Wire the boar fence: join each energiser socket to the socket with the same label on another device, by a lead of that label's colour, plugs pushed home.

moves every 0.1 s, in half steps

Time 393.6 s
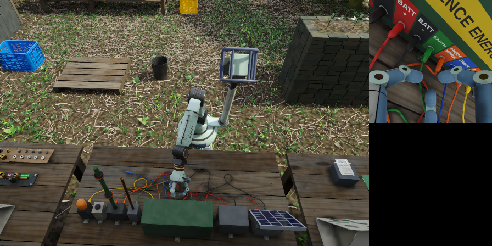C548 R497828407491570429401483496029t500478633i519511633m481511633e526749528

R489496517514522497500
R485496522515528495500
R478496526518536495500
R473498535520544494500
R468498538519550491500
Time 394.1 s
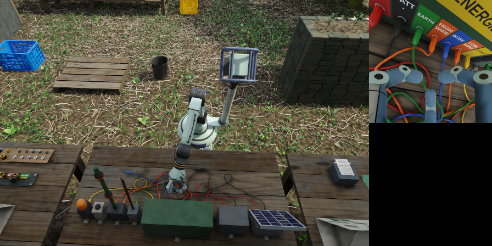C548 R491827415475581448404486524029t500478633i519511633m481511633e527749528

R465500541518552489500
R462504544517554491500
R461508545514554494500
R459508544511554497500
R458510546510556498500
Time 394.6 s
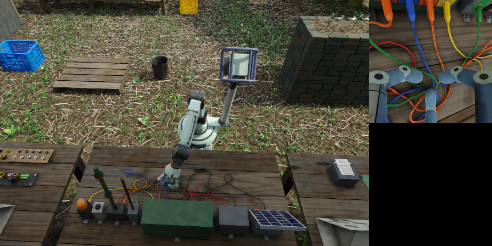C548 R480828427461589476426485566029t500478633i519511633m481511633e525751524

R458512546507556501500
R459512547507554504500
R459512544507554507500
R463512540507550507500
R469512534507544507500
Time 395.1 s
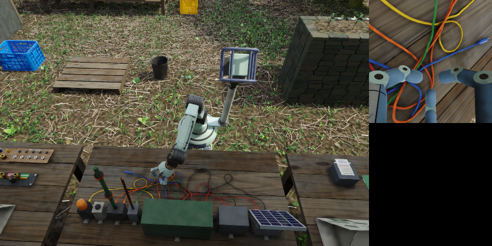C548 R468831440452588504467478592029t500478633i519511633m481511633e522755518

R470510535506536505500
R472510534506528505500
R477508528504518504500
R484506520501508501500
R491502513
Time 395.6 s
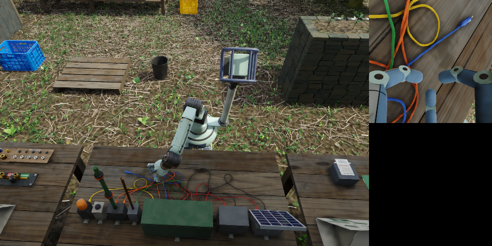C548 R461833448451586518490474596029t500478633i519511633m481511633e519757516

hold
hold
hold
B500498500
B500494500
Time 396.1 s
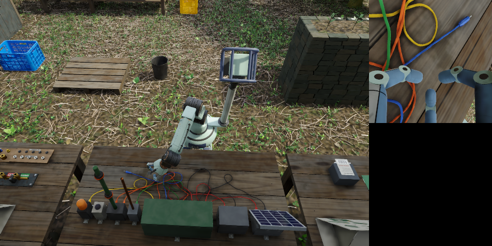C548 R460833448451586518490474596029t500478633i519511633m481511633e519757516

B500487500
B500480500
B500474500
B500470500
B500467500
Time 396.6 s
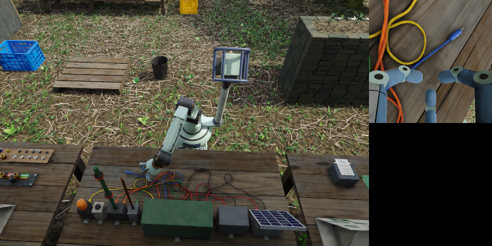C548 R447833449451586518489474596029t500478633i519511633m481511633e508757517

B500466500
B500466500
B500469500
B500473500
B500479500
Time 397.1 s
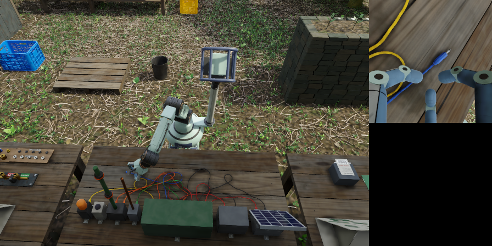C548 R430833449451586518489474596029t500478633i519511633m481511633e490757517

B500484500
B500491500
hold
R503500500
hold
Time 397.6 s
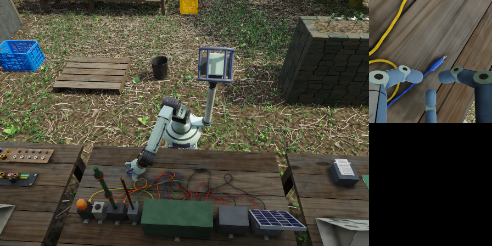C548 R427833449451586518489474596029t500478633i519511633m481511633e486757517

hold
hold
hold
R485504508
R469508515500498500500t500502498i497498498m503498498
R464520518500496500500t500504500i496498500m504498500
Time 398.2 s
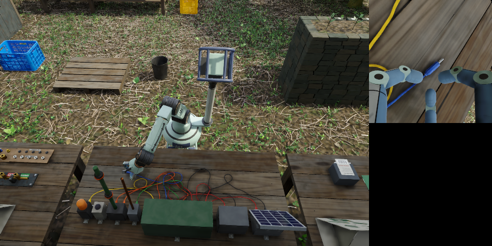C548 R423835451451586517489474596027t500478632i518511632m482511632e485756518

R467530515500496500500t500501499i498499499m502499499
R478532509t500503499i496497498m504497498
R487528505t500499500i500499500m500499500
R496522502t500502499i497498499m503498499
R499518501t500500501i500501501m499500501
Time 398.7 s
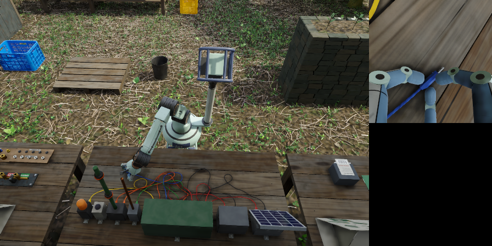C548 R419842453451586517487474596020t500481632i515508631m485508631e483757517

R500514500t500502499i497499499m503499499
R500512500t500504501i497499502m503499502
R500512500t500504501
R501514501i497498502m502498502
R499514501t500504501i502500501m498500501
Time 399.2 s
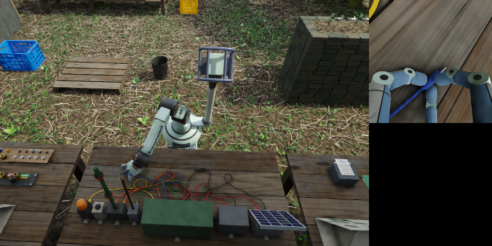C548 R419843453451586516487475596014t500485632i514508632m488508633e483758517

Rt500499500i499499500m500498499
Rt500502499i496498498m503496497
R499512501i495497498m504496497
R499504501
R499494501t500502499
R499484501i498499500
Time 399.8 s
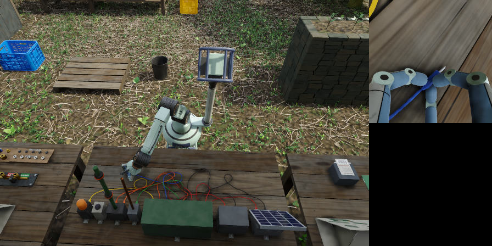C548 R419842453451586516487474596010t500486632i510506630m489508632e483758517

R500474500t500503498i499499500m505496497
R500466500t500504498i499499500
R500464500
R500466500m505495496
R500472500
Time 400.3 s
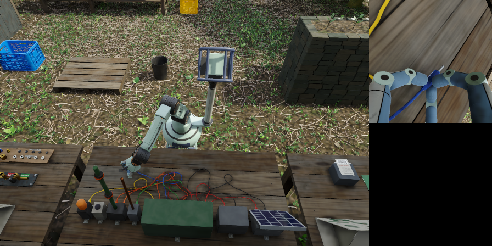C548 R419834453451586516487474596009t500486632i510506630m489508632e484756519

R500484500
hold
hold
Ri500500501m505494496
hold
R499496499500498500500t500505497i499500501m505493495
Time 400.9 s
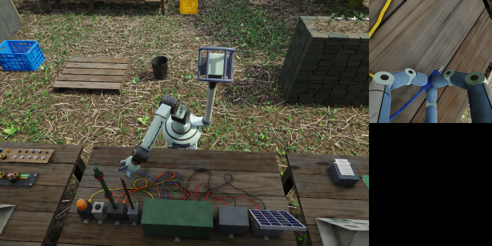C548 R419832453451586516487474596009t500486632i510506631m489508633e484756519

R494482492500492500500i499500500m506493494
R489466485500484503500t500505496
R486466479500472503500i499499500
R484470477502458504500
R479478473500450506500m506493494
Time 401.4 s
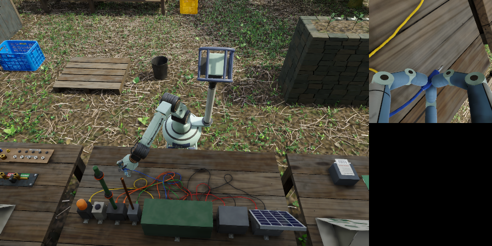C548 R415825448446584504464473589009t500486632i510505631m489507633e485754522

R476482470500448506500
R473490467499446504500t500506496m507492493
R470494464497446506500i500500501m506493494
R470498462497446506500i499500500m507492493
R469502460497446506500t500507495i497499499m508491492
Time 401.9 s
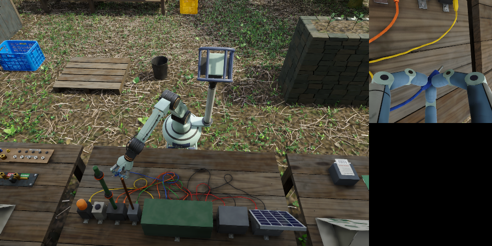C548 R408823437448582476426471561009t500486632i509505631m489507633e484752525

R469504460497448506500t500508494i496498498m509491491
R469506460496450504500i497498499
R472508463497454503500
R472510466497456503500i498499500
R475512466496458504500t500507495i500500501m508492492
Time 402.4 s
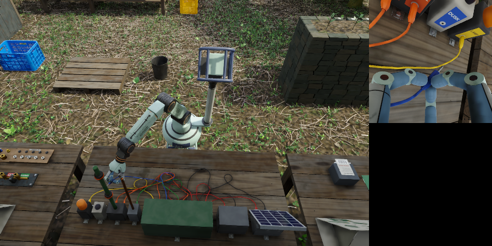C548 R401825426462580453408470525009t500486632i509505630m489507633e477755523

R476512464496458504500i502501502m507492493
R479514464497456503500i501500502m508491492
R479518464496454502500i502501502m508492492
R480520463496454502500i500500501m509491491
R480520463496456502500t500508495i498499500
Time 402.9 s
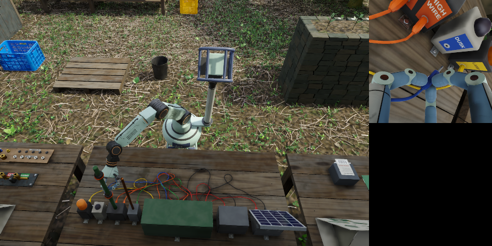C548 R396830415483577439406469487010t500486632i510506631m489507632e466763517

R484520464496462502500t500508494i497499499m510490490
R487522467496472502500
R493520472497482500500t500507495i499500500m508492492
R496516478t500506496i501500501m507492493
R500510489
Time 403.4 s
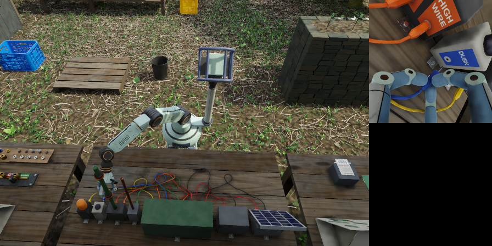C548 R394835407494576435410468470010t500486632i510505631m489507632e456774511

hold
R500500500i500500501
hold
hold
R497502492500494500500
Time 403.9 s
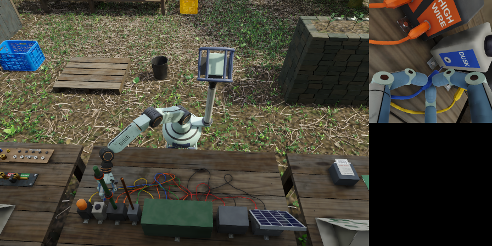C548 R394835407495576435410468470010t500486632i510506632m489507632e456775511

R495504485500490500500
R494504483500492500500
R497502486500494500500
hold
hold
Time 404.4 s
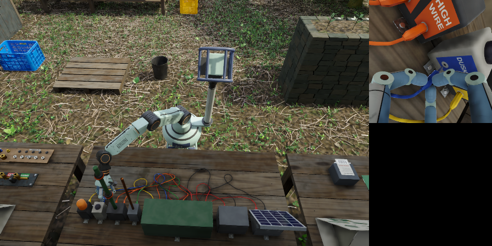C548 R394835404498576435412468465010t500486632i510506632m489507632e453780509

hold
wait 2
R501498501
R501494501
R501494499
R501498496
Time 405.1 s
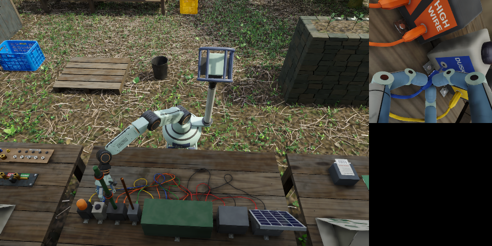C548 R394834404498576435412468465010t500486632i510506632m489507632e453780509

R500502494
R498502493
R498500490
R500500489
R500500489
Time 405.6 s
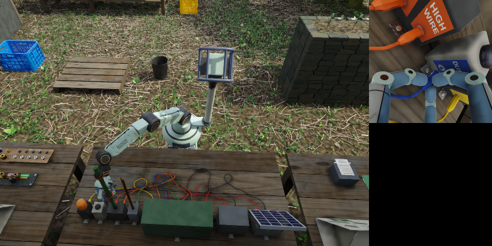C548 R394835401498576435412468465010t500486632i510506632m489507632e452782508

R498500490
R500500492t500507496i499500500m509492492
Rt500508495i498499499m509492491
Ri497498498m510491491
hold
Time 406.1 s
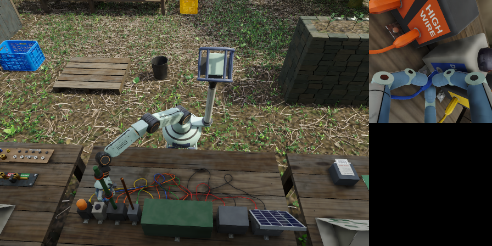C548 R394835400498576435412468465010t500486632i510505631m489506632e451784507

Rt500506496i500500501m507493493
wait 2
Rt500505497i501500501m506495495
R499500499499500501500t500502499i500500499m502498498
R500502503494500500500t500499500i500500499m499500500
R502502510489500500500t500497500i502501500m497501500
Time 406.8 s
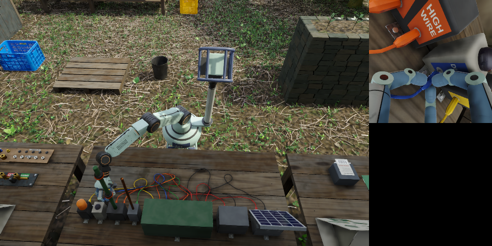C548 R394835400498574433412467466011t500485632i510505631m488507633e452783507

R501502520478500504500
R501504528469500504500
R500504527473502502500i503502500m499501500
R499504518482502502500t500505500i497499501m504498500
R500504508t500505501
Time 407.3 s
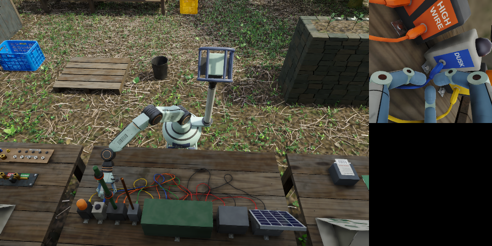C548 R394835405496558419412459475013t500485632i512507632m487507633e456772514

R500500506497500500500m504498500
R499500501t500505500i496498500m505498500
Rt500505500i496497500m504498500
R500502497t500505499i496497500m504498500
R501500496t500505500i496497500m505497500
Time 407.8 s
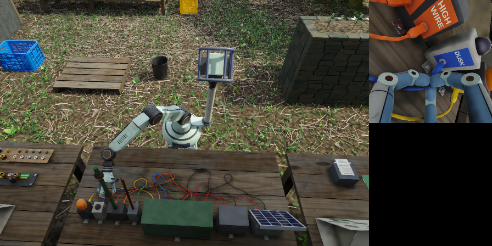C548 R394835406496558418412459475002t500490633i506503633m492505633e456772514

R500500494t500501499i495498499
R500500492i495497499m501499499
R500500489i494497499
R499498483t500508495i493497494m508496494
R499500477t500512492i489494489m515492489
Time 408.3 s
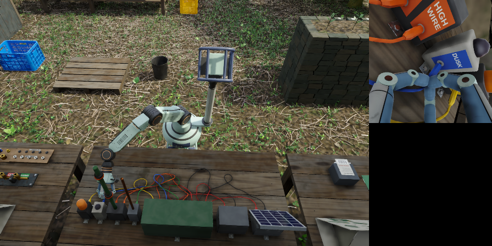C548 R393835404496558418412459475000t500490633i502501632m492504633e456773513

R500502476t500516489i485492484m520490483
R499502475
R499506475t500514491m518491485
R499512480
hold
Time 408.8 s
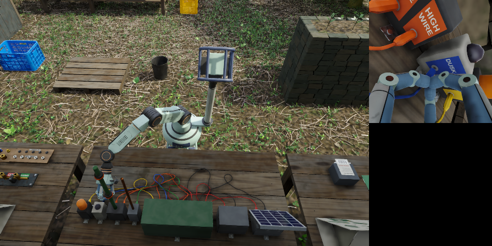C548 R394833401496557418413459475000t500492632i503502632m493504632e455775512

hold
hold
R498516496i485491485
R500516497t500507494i491494490m512493490
R500518500t500497498i503501497m501500497
R499520504t500490501i512506500m492505500
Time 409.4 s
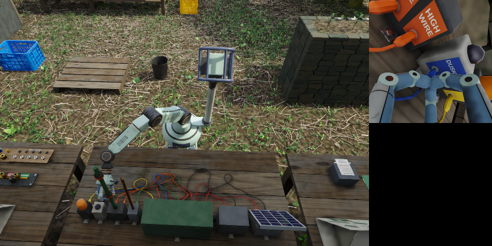C548 R394833401496557418412459475000t500492630i505503630m493505630e455775512

R499524513t500488502i512506502
R501524517t500488504m490504503
R500516511i505503502m493502503
R502506510t500499501m497501502
R500504506t500501500m499500501
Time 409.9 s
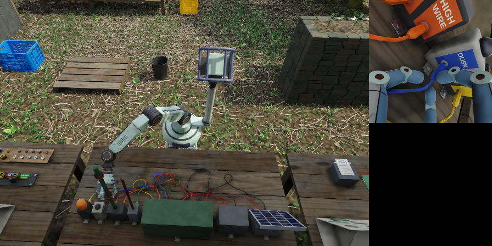C548 R394837404496558418412459475023t500479633i517510633m484510633e456773513

hold
Rt500501499
hold
R500500500i498499499
R503494503501500499500
R504488504t500505500m505497499
R504490504i500500499
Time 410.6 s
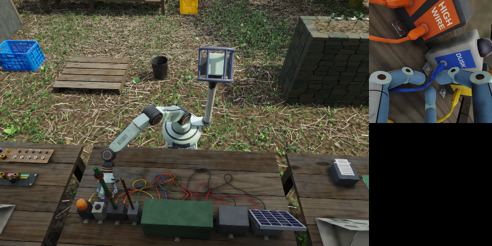C548 R394836405497558419412459475019t500483632i516509633m485508633e456772513

hold
Rt500504500i501501500m504498500
Rt500504500m504498500
Rt500504500m504498500
Rt500504500m504498500
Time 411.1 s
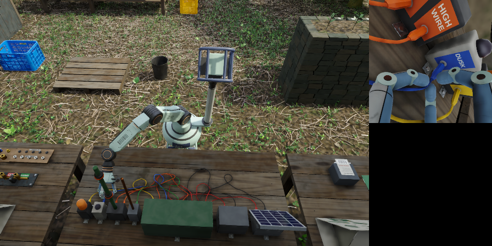C548 R395836405497558419412460475011t500490633i517510632m491505633e456772514

Rt500504500m504497500
Rt500504500m505497500
Rt500505499m501499499
Rt500503497i496498498m505497496
Rt500509493i489494493m512493490
Rt500512490i484490489m517489485
Rt500513490i485491489m518489484
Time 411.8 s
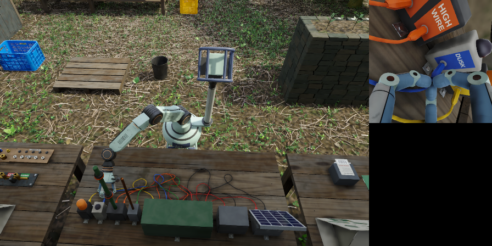C548 R395836405497558419412460475001t500493632i508505627m493505632e456772514

R500500497i491495494
R497500489
R495500482t500513491i492495494
R496500478
R499500475
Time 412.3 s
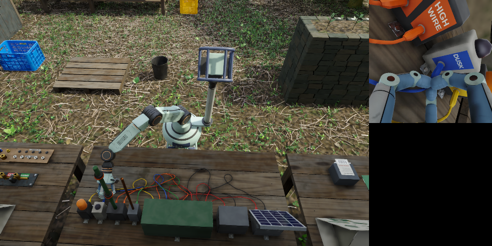C548 R394835404497558419412460475000t500494631i507504627m494505632e455774513

R498502476
R498502476t500512492
Rm517489486
R499502477
hold
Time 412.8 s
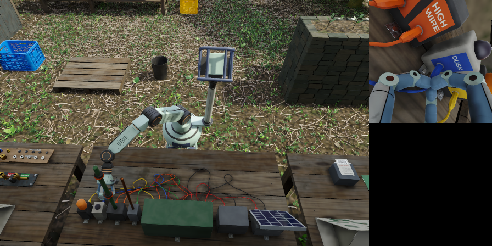C548 R394835403497558419412460475000t500493630i507504627m494505630e455775512

Rm517489487
hold
R501502484t500508496i495498497m511492492
R501502490t500498500i501501502m501498498
R500502494t500492502i506504505m493503502
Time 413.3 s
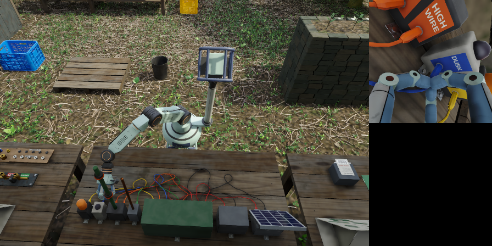C548 R394835403497558419412460475000t500493630i507504627m494505631e455774512

R500500497t500490502i507505505m491504502
R501494499t500489504i507505504m490506504
R502490504t500492502i506504502m492505502
R502482513t500484502i514508501m486509501
R502476521i514508502m488508501
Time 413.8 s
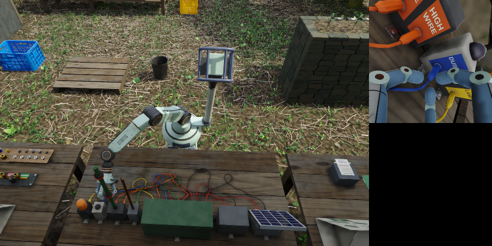C548 R394833403497558419412460475027t500477633i517510633m481511633e456773513

R507462534507500498500i511506501
R510452545514500499500t500496500
R518438560523498499500m498501500
R525428570527498498500
R531426575530500497500
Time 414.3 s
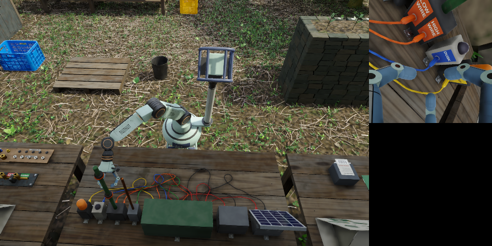C548 R397819418498569428412464469050t500467634i528516634m472517634e462762521

R534428575531500499500
R532434568530500497500
R528440561524500498500
R522452550518500498500
R517460540513498498500
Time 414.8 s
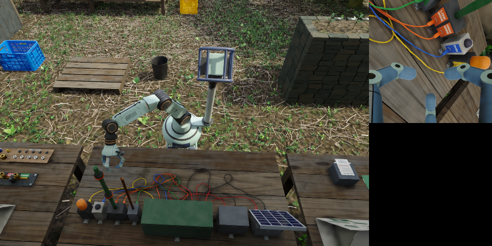C548 R404802436497584445412472462050t500467634i528516634m472517634e471754528

R512472528507498498500
R508482518503500500500
R503492508
hold
hold
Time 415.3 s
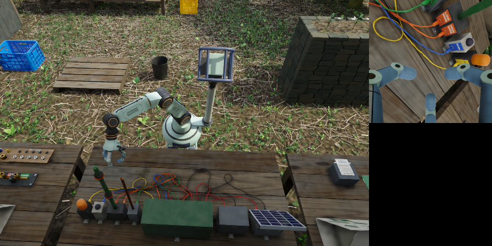C548 R406798441498585448412474461050t500467634i528516634m472517634e473752530

hold
hold
hold
hold
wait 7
R501500501
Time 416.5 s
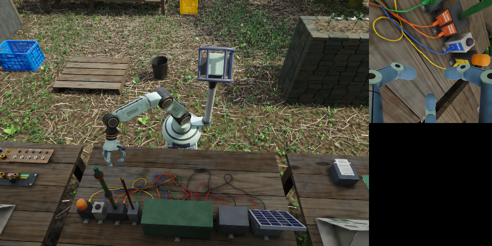C548 R406798441498585448412474461050t500467634i528516634m472517634e472752530

hold
R500500500
done
